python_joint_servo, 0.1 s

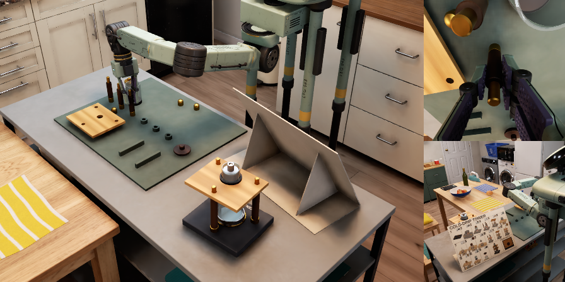R joints -9 108 91 104 76 97 12, 596 -290 882, 6 20 -98, -97 26 0, 19. Torso joints 614. Base. Camera 1470 1071 1828, -56 -59 -58, -72 69 -1
arm.servo_j([-0.163, 1.880, 1.583, 1.810, 1.319, 1.694, 0.202])
arm.gripper.move(0.019)
torso.move(0.614)
base.move(0.000, 0.000, 0.000)

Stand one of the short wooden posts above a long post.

arm.servo_j([-0.167, 1.898, 1.562, 1.802, 1.299, 1.712, 0.209])
arm.gripper.move(0.009)
